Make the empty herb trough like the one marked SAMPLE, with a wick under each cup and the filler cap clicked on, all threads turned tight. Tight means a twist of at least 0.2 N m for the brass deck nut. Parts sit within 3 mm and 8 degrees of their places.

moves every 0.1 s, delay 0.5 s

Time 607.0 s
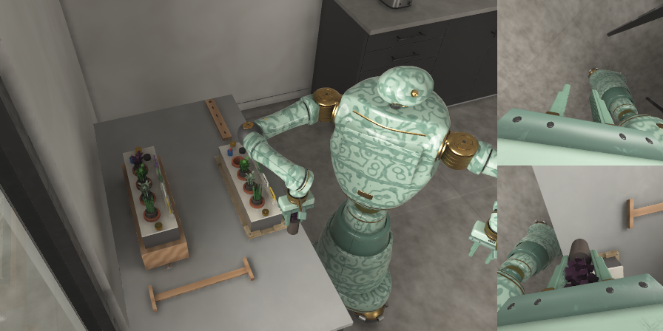C546 R539813488500600499406499466039e502769548 L678800441500600500416500554038e740760475

R474482545501500499500
R474484546
R474486547
R475489547
R475492547
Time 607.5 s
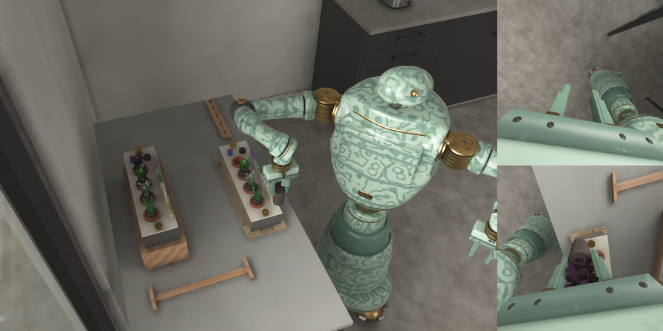C546 R526798509500600499406499466039e495760570 L678800441500600500416500554038e740760475

R475495548
R476497549
R476500549
R476503549
R477507549
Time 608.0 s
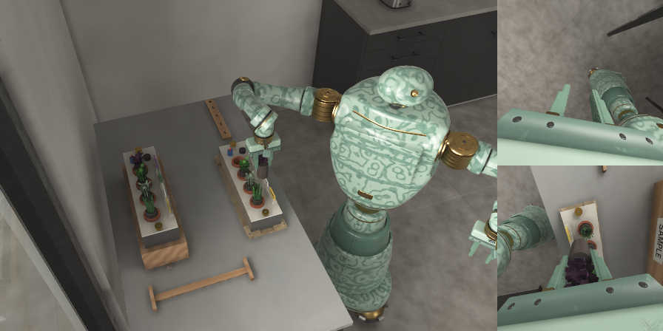C546 R512791533500600499406500466039e496757598 L678800441500600500416500554038e740760475

R478512548
R480521544e529507533
R483530538e528510529
R489538525e521513520
R495541512
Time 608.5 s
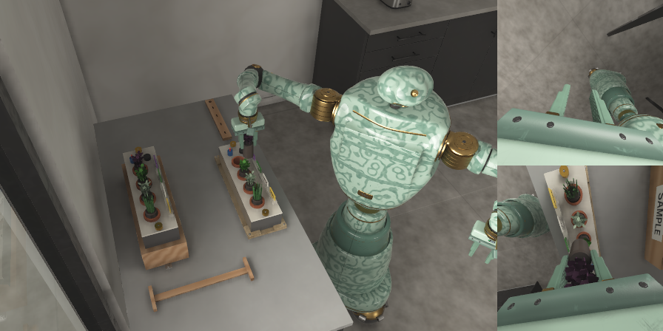C546 R499791559500600499406500466039e506761624 L677800441500600500416500554038e740760475

R498536504
R500526501
R500513501
hold
R500500500
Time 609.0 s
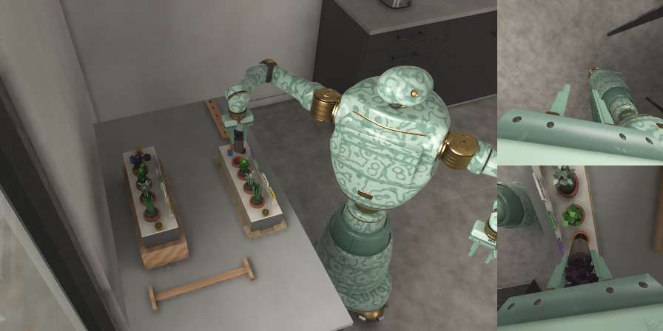C546 R491806577500600500406500466039e521765641 L678799441500600500416500554038e740761475

hold
R500501500
R500507502
R500515503
R500519502
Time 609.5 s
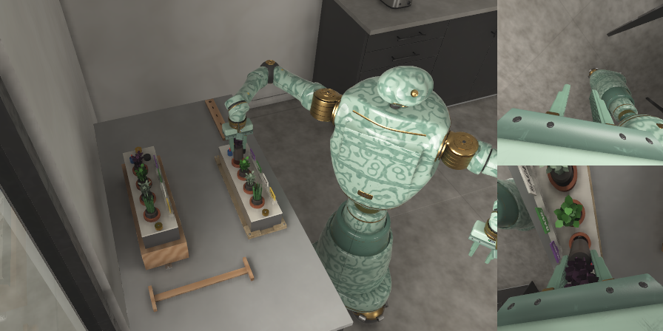C546 R490815577500600500406500467039e523768642 L678800441500600500416500554038e740761475

R500518500e500506500
R500517500e500506500
R500517500e500505500
R500517501e500504500
R500515500e501504500 Le500501500
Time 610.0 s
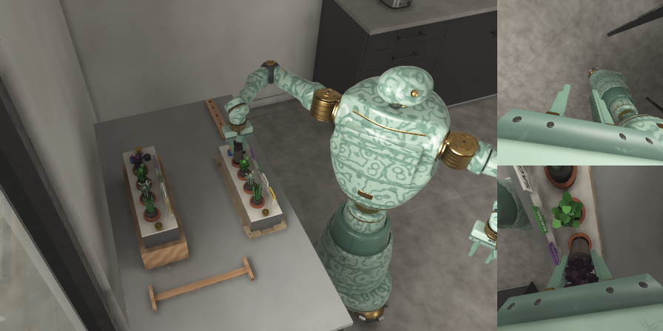C546 R490820578500600500406500467039e523768643 L678800441500600500416500554038e740761475

R500511500
R501508500
hold
hold
hold
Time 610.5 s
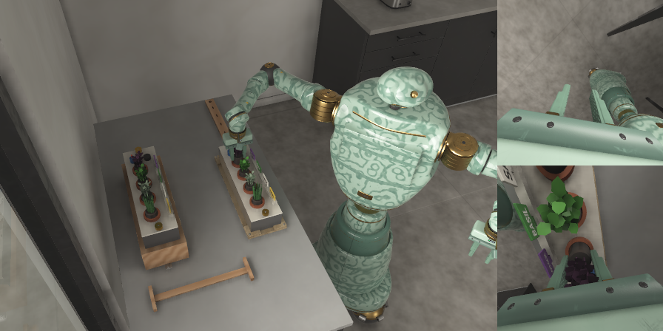C546 R490830578500600500406500467039e523771642 L677800441500600500416500554038e740761475

R500501501500500500519
hold
hold
R500499500
R500493500
R500483500
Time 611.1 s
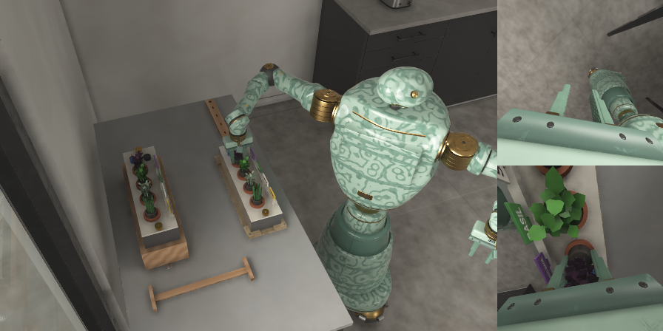C546 R490832578500600500406500467039e523771642 L678800441500600500416500554038e740761475

R500470500
R500457500e498493499
R500450501e498492499
R499449503e497489498
R498455513e502488502
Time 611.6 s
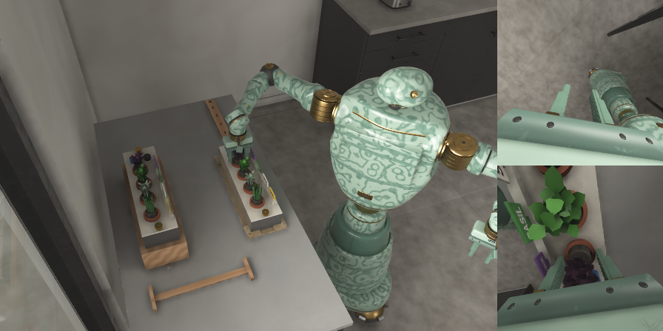C546 R490832578500600500406500467058e524771643 L677800441500600500416500554038e740761475

R496466528e514489511
R494475541e523490517
R494481548
R495486543
R496491532
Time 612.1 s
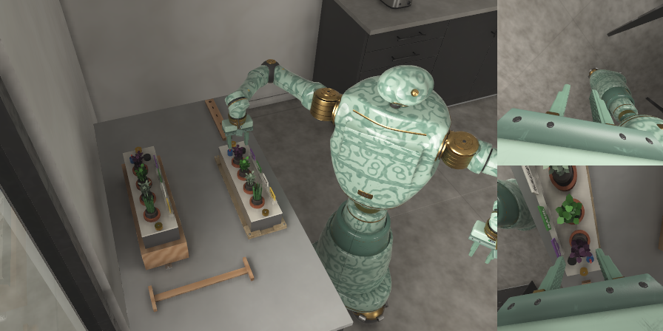C546 R490809579499600499406499467058e523767643 L678800441500600500416500554038e740760475

R497494519
R498497509
hold
hold
hold
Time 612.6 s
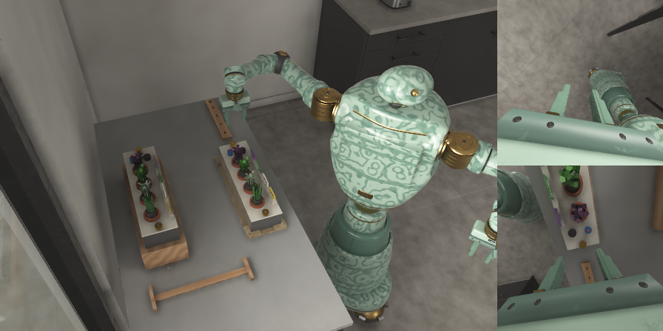C546 R487796598500600499406499466058e534761650 L678800441500600500416500554038e740760475

hold
hold
hold
hold
hold
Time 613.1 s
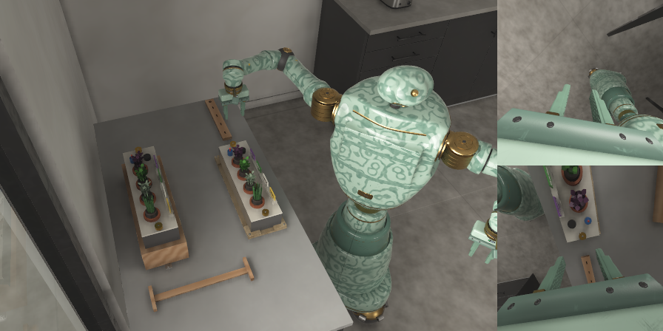C546 R486795603500600500406500466058e537759652 L678800441500600500416500554038e740760475

hold
hold
hold
hold
hold
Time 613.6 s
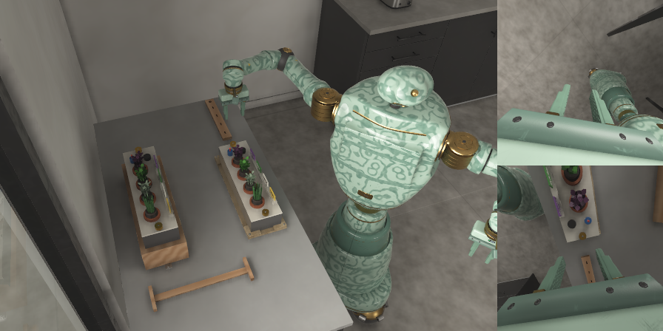C546 R486795603500600500406500466058e537759652 L678800441500600500416500554038e740760475

done
